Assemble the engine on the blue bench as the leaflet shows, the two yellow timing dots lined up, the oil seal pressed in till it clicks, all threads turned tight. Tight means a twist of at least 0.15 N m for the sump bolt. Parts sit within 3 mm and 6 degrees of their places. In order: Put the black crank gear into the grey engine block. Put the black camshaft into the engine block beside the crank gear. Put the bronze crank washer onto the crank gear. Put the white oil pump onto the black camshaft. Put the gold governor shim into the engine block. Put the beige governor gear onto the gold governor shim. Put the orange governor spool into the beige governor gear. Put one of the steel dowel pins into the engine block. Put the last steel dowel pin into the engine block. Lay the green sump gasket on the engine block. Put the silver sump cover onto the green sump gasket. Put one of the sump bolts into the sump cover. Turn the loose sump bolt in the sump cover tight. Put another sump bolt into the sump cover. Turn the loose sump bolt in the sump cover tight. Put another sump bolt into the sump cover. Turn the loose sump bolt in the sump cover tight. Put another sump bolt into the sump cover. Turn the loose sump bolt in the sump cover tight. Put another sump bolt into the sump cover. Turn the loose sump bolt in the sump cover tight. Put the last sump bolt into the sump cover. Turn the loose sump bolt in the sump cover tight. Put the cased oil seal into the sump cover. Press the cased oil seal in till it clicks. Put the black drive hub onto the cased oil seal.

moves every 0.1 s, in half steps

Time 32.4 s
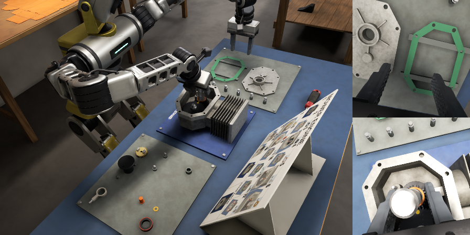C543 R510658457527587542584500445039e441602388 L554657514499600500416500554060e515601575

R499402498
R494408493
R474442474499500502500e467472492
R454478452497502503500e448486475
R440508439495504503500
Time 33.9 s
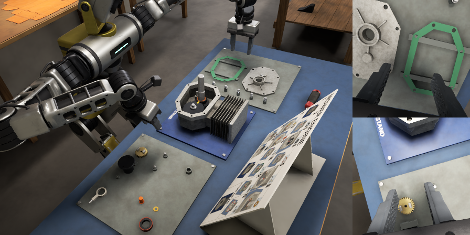C543 R466658413521594528580500440039e387612372 L554657514499600500416500554060e515601575

R427536426493504506500
R427538426491504506500
R427538426491504506500
R427536426493504506500
R428536426493502506500
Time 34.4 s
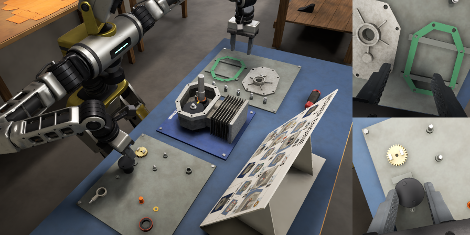C543 R446668393518596522577500436039e365626377 L554657514499600500416500554060e515601575

R428538424493502506500
R428538424493504506500e450538536
R429534428493504506500e457534534
R437530434493504506500e465528530
R449526449
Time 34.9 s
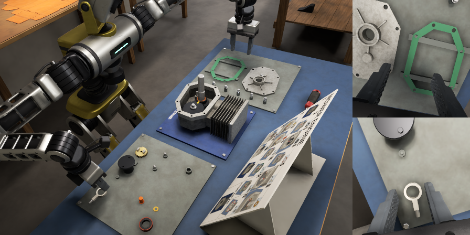C543 R427678374514598516575500434039e351636387 L554657514499600500416500554060e515601575

R466518466495502503500
R483508482
hold
hold
hold
hold
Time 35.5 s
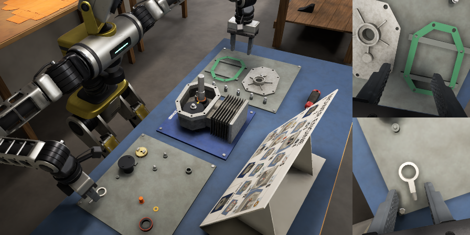C543 R422680369513598514575500434039e349637389 L554657514499600500416500554060e515601575

R502514499500500500487
R503526497
R501526498
R500520500
R498512501
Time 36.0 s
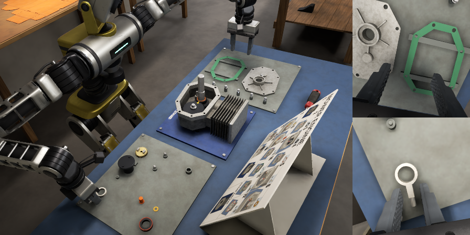C543 R423686369513598514575500434026e349636389 L554657514499600500416500554060e515601575

R500504500
hold
hold
R500500500500500500474
hold
hold
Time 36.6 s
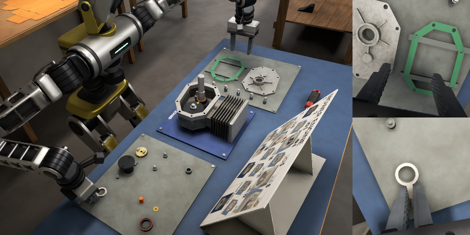C543 R423686369513598514575500434008e349636389 L554657514499600500416500554060e515601575

hold
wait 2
R500496500
R501478502
R505458505500498500500
R521438517500488500500
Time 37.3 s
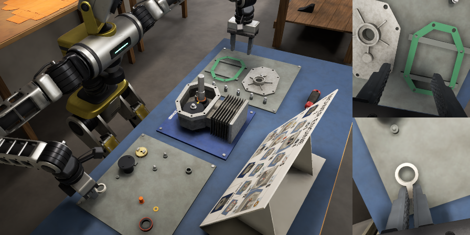C543 R424680370513598514576499435008e350636388 L553657514500600500416500554060e515601575

R537424529502478501500
R554430546501468502500
R567446559500460500500
R576462567500456500500
R580474568502454499500
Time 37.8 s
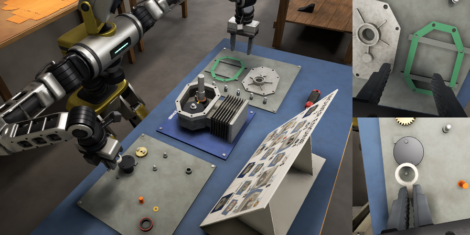C543 R440664384506598517593500464008e364626378 L553657514500600500416500554060e515601575

R583484569502452499500e594444465
R583488571502452499500e600444471
R583490571499452498500e604446480
R583494569501450498500e611452491
R583494569502450499500e616458500
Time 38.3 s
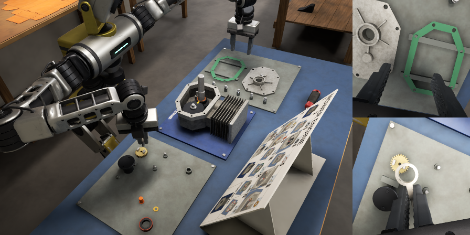C543 R463662404497598519599501510008e392611371 L553657514500600500416500554060e515601575

R585494569502452499500e619464510
R585494569499452498500
R585494569499452498500
R585494569501452498500
R583494569502452499500
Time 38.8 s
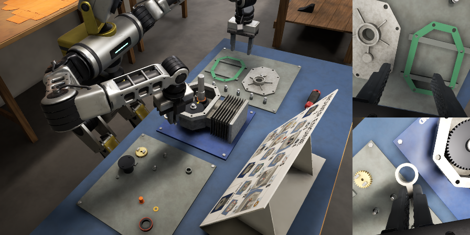C543 R486660423489598516585500553008e425605378 L554657514500600500416500554060e515601575

R582494567500450500500e605490559
R582494565499452498500
R571494556499460498500
R557498545501468498500
R541508530501476498500
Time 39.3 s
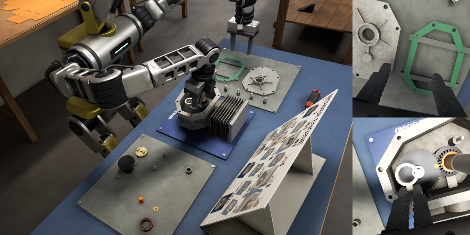C543 R504659438485598511559500581008e449604394 L554657514500600500416500554060e515601575

R526518520499484498500
R513514509
R505504503500498500500
hold
hold
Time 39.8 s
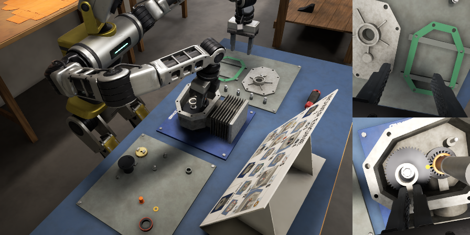C543 R507661440484598510554500584008e453606398 L554657514500600500416500554060e515601575

R498508499500502500500
R498516499
R500518500
R500516500
R500514500
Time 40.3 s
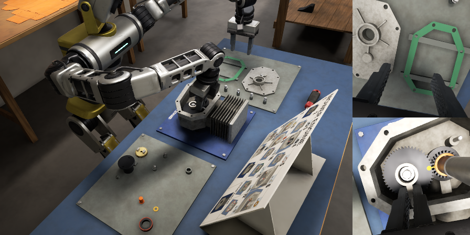C543 R506665440484598510555500584008e453608397 L554657514499600500416500554060e515601575

R500514500
R500514500
R500514500
hold
hold
hold
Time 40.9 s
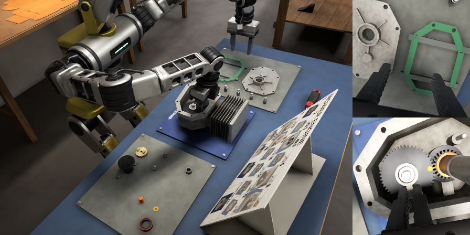C543 R506667440484598511555500584008e454609397 L553657514500600500416500554060e515601575

R500504500500500500520
hold
hold
hold
hold
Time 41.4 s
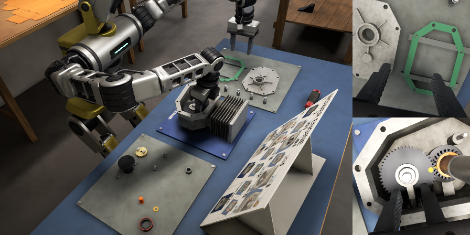C543 R506668440484598511555500584028e454610397 L553657514499600500416500554060e515601575

hold
R500488500
R500468500
R494456487500508500500e486472495
R484456465498520499500
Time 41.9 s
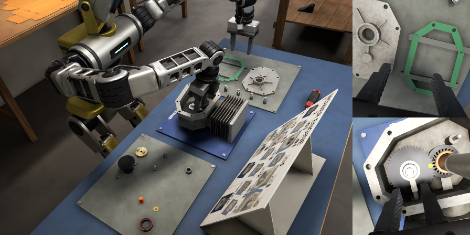C543 R506661438485598511558500581028e452606396 L554657514499600500416500554060e515601575

R472474443497532497500
R466500426497542497500
R463520415495548497500
R459528408495550497500
R456530404495552495500e418508449
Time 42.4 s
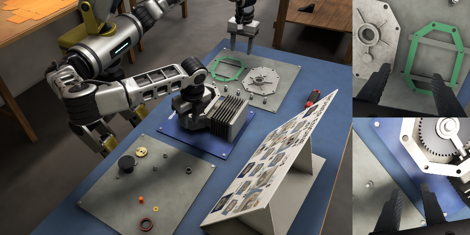C543 R496663416493599512587500550028e435606383 L554657514499600500416500554060e515601575

R453530403493554498500e418508458
R455530402494554500500e422512465
R455530402494554500500e428514472
R455530402492554500500
R455530402492554500500
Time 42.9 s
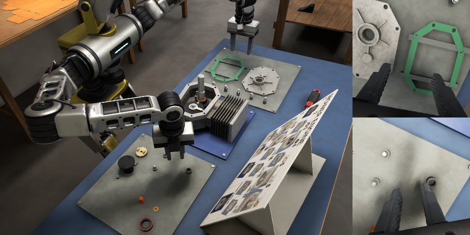C543 R483671389500600507600500501028e415609373 L553657514499600500416500554060e515601575

R453530403494554500500
R453530401494552502500
R456528404492550502500
R457528410492548502500e466508497
R464522427494542502500e475504498
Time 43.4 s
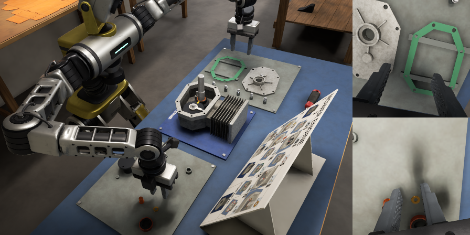C543 R471679364501600501589500455028e401614370 L553657514499600500416500554060e515601575

R473514447496530501500
R485510469497516503500
R494506487499506502500
hold
hold
R500512500499500498500
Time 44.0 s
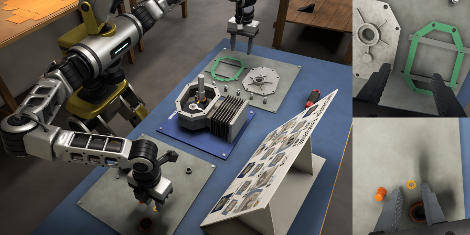C543 R469681358499600500584500445028e399615370 L554657514500600500416500554060e515601575

R502526499
R500528500
R500522500
hold
hold
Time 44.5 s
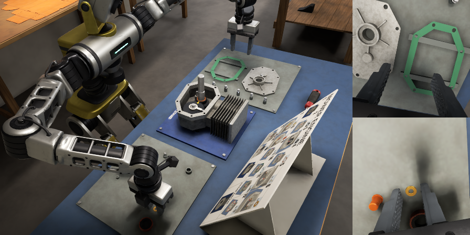C543 R469687358500600500584500445028e399617370 L554657514500600500416500554060e515601575

hold
R500500500500500500484
hold
hold
hold
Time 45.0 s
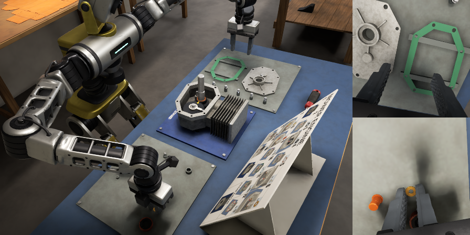C543 R469687358500600500584500445014e399617370 L554657514499600500416500554060e515601575

hold
hold
R501492504500502500500
R505474509500506500500
R509460525500516500500
R516460543500528500500
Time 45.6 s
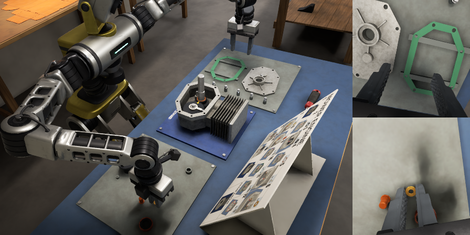C543 R470681362500600500578500438014e399615370 L553657514500600500416500554060e515601575

R523462562500542500500
R527460580500554500500
R530456589500562500500e531466508
R534454595500566500500
R534454596500566500500
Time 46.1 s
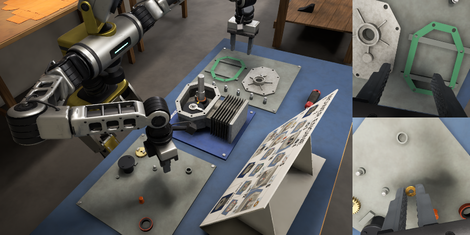C543 R478669385500600499536499407014e406608372 L554657514500600500416500554060e515601575

R534454596500566500500
R532454597500566500500
R532454597500568500500e556452531
R534454595502568499500e558450538
R534454595502566499500e557452543
